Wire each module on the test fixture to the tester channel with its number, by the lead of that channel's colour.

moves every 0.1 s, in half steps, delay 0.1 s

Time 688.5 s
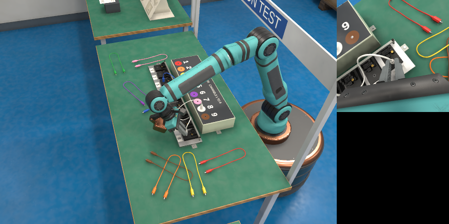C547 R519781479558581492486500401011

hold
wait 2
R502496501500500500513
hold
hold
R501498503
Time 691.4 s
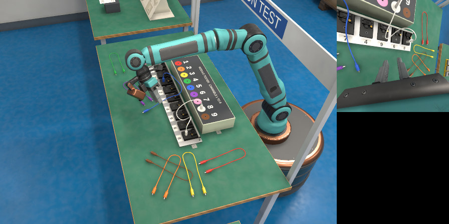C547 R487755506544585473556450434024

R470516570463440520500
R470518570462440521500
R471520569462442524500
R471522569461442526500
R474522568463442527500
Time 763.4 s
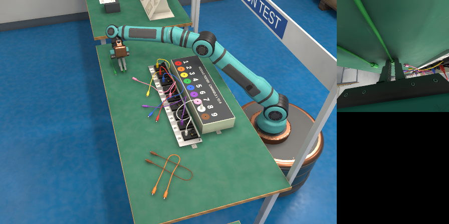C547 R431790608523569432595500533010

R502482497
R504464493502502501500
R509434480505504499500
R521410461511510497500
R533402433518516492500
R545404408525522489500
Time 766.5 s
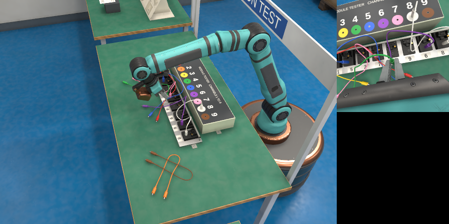C547 R496765525550585514529499404010

hold
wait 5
R501498503
R501498505
hold
hold
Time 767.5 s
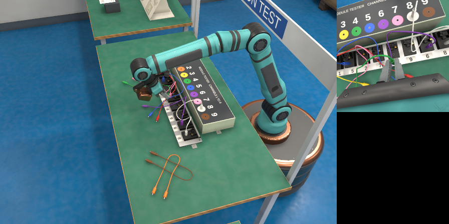C547 R497765525551585515529500404010

hold
hold
R528498507500502500500
R553500513
R561510515
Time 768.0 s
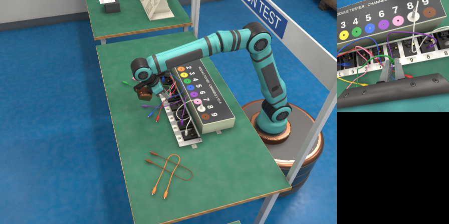C547 R498766526551585515528500404010

R551524512
R531546507
R516560505
R508558502
R503548502
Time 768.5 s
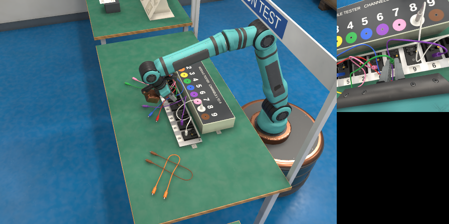C547 R506773528551585515528500404010

R501530503
R500518504
R500512504
R500510504
R496508500
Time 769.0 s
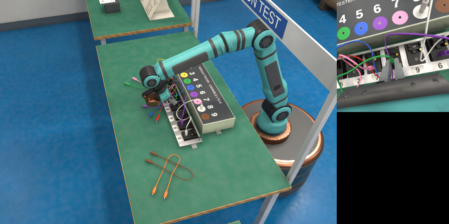C547 R506779529551585515528500404011

R489508498
R488510497
R489514498
R494518499
R497520501
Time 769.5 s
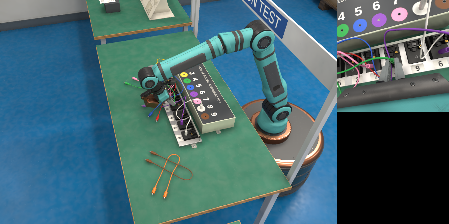C547 R505780528552584515528500404011

R499518502
hold
R501514503
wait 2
R501504503
R501496503
R501494503
hold
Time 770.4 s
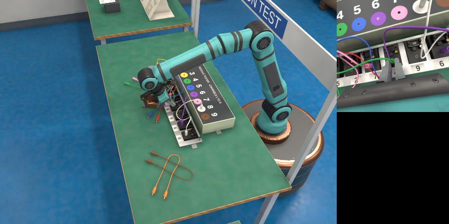C547 R505781528552584515527500404011

hold
hold
R502496501500500500500
hold
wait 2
R502496501500500500512
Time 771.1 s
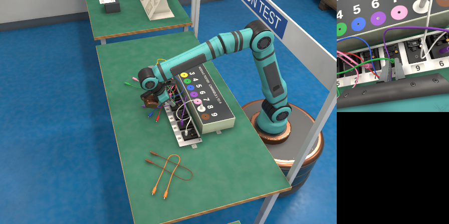C547 R505781528552584514527500404011

hold
R502498501
hold
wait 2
R493482500501500503500
R480464498
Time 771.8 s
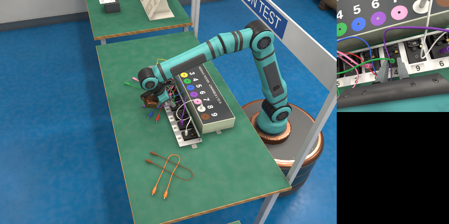C547 R505781528552584515527500404023

R463432492500498504500
R445406486500498504500
R432382481498500508500
R425374477497500512500
R432384466498504520500
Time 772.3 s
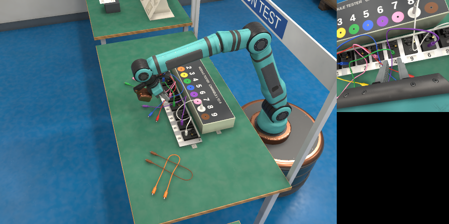C547 R497768526549586515528500404023

R441406451501508531500
R454442421506516541500
R464476395512522551500
R475504369515530558500
R483524355514534562500
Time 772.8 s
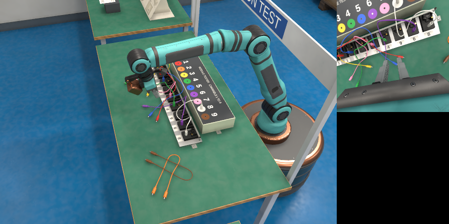C547 R484752512527595514518510402023

R487536348512538563500
R493542347508540565500
R495548348505540566500
R498552350502540567500
R501558357499538564500
